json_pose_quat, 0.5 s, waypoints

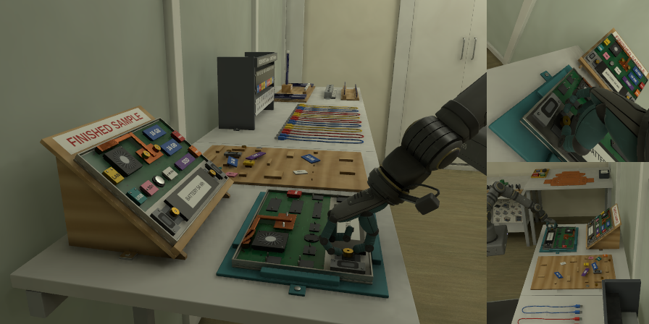R 494 293 785, 0 0 -100, 98 -17 0, 8, tips 8 24 90, 22 53 92, 6 38 59. Base. Camera 622 885 1124, 6 -95 -30, -100 -6 -1
{"arm": {"position": [0.494, 0.293, 0.785], "rotation": [0.000, -0.766, -0.643, 0.000], "gripper": 0.008, "thumb": [0.008, 0.024, 0.090], "index": [0.022, 0.053, 0.092], "middle": [0.006, 0.038, 0.059]}, "base": [0.000, 0.000, 0.000]}

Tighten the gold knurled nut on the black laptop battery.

{"arm": {"gripper": 0.000, "thumb": [0.013, 0.036, 0.088], "index": [0.019, 0.040, 0.088], "middle": [0.006, 0.038, 0.058]}}
